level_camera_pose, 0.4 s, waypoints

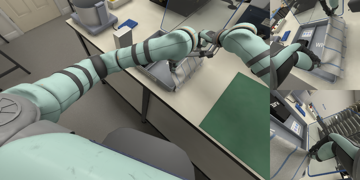R 300 418 475, 6 95 31, -37 -27 89, 0, tips 12 31 104, 18 41 105, 4 41 104. L 154 422 332, 17 96 -21, 7 -22 -97, 0, tips 11 -34 104, 18 -41 105, 6 -40 105. Base. Camera 1388, -3 88 48, 100 3 0
R575605369506595531463473589000t500500500i500500500m500500500 L539606333517596479507478403000t500500500i500500500m500500500 B500500500

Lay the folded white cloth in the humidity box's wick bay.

R565617376506595531463473589000t503519492i498486493m500497498 L529618340517596479507478403000t503481492i498514493m499507496
